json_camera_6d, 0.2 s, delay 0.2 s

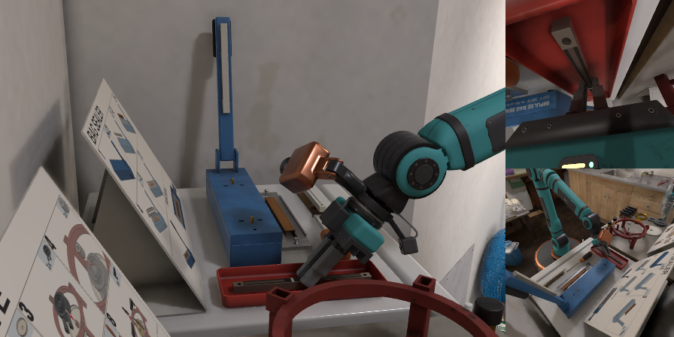R 84 161 831, -65 75 13, 17 31 -94, 12. Camera 429, 2 -95 -31
{"arm": {"position": [0.084, 0.161, 0.831], "rotation": [0.743, 0.584, 0.327, 0.172, 0.306, -0.936], "gripper": 0.012}}

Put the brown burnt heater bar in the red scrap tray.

{"arm": {"position": [0.084, 0.160, 0.830], "rotation": [0.744, 0.582, 0.328, 0.173, 0.307, -0.936], "gripper": 0.027}}
